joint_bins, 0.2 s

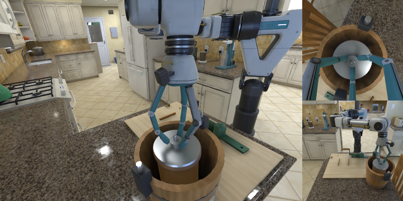R joints 96 44 -91 68 -89 87 -30, 669 -266 246, 13 2 -99, -57 -82 -9, 28, tips 0 -21 199, 17 11 199, -18 10 200. Torso joints 510. Base. Camera 950 -191 497, -81 -39 -43, -41 91 -6

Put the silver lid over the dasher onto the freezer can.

135 127 130 127 128 135 134 43 128 127 128 130 129 128 127 129 128 128 128 128 128
